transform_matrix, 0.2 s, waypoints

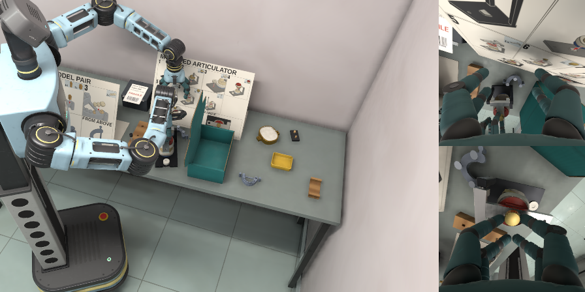R 442 20 936, -9 0 -100, 2 -100 0, 24, tips 18 -19 131, 19 21 131, -19 8 127, -19 -9 128. L 535 192 991, 1 -1 -100, 98 -20 1, 72, tips 19 44 131, 19 -45 131, -19 -45 131, -19 44 131. Base. Camera 264 -1050 2193, 24 59 -77, 96 -28 8
right matrix: 0.996 0.019 -0.088 0.442 0.019 -1.000 -0.004 0.020 -0.089 0.002 -0.996 0.936; gripper: 0.024; thumb: 0.018 -0.019 0.131; index: 0.019 0.021 0.131; middle: -0.019 0.008 0.127; ring: -0.019 -0.009 0.128
left matrix: 0.201 0.980 0.009 0.535 0.980 -0.201 -0.007 0.192 -0.006 0.010 -1.000 0.991; gripper: 0.072; thumb: 0.019 0.044 0.131; index: 0.019 -0.045 0.131; middle: -0.019 -0.045 0.131; ring: -0.019 0.044 0.131
base: 0.000 0.000 0.000

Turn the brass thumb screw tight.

right matrix: 0.830 0.553 -0.074 0.445 0.550 -0.833 -0.051 0.011 -0.090 0.002 -0.996 0.936; gripper: 0.030; thumb: 0.018 -0.023 0.131; index: 0.019 0.024 0.131; middle: -0.019 0.014 0.128; ring: -0.019 -0.014 0.128
left matrix: 0.201 0.980 0.008 0.535 0.980 -0.201 -0.006 0.192 -0.004 0.009 -1.000 0.991; index: 0.019 -0.044 0.131; middle: -0.019 -0.044 0.131
